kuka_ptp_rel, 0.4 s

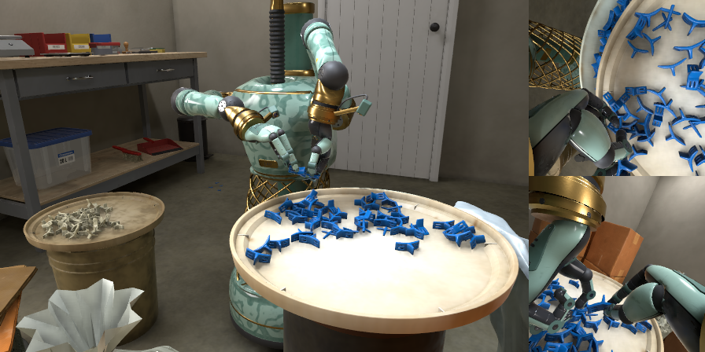R joints 101 -4 86 66 82 23 -131, 456 210 712, 3 60 -80, 71 55 44, 0, tips 13 34 105, 14 45 106, 5 36 57. L joints 153 -9 -26 98 -143 62 -34, 424 234 681, 71 -10 -70, 70 19 69, 1, tips 15 -28 91, 16 -46 92, 5 -38 53. Torso joints 322. Camera 1131 481 930, -85 -42 -31, -43 90 -2

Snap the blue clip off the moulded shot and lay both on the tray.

R: PTP_REL {A1 -0.97, A2 3.87, A3 -0.44, A4 10.92, A5 -29.23, A6 3.10, A7 32.36}
R: SET_middle({middle_x 0.1, middle_y 1.1, middle_z -3.8})
L: PTP_REL {A1 0.06, A2 -0.01, A3 -0.05, A4 -0.16, A5 -0.07, A6 0.22, A7 0.10}
L: GRIP(0.0)
SET_torso({t1 -1.0})
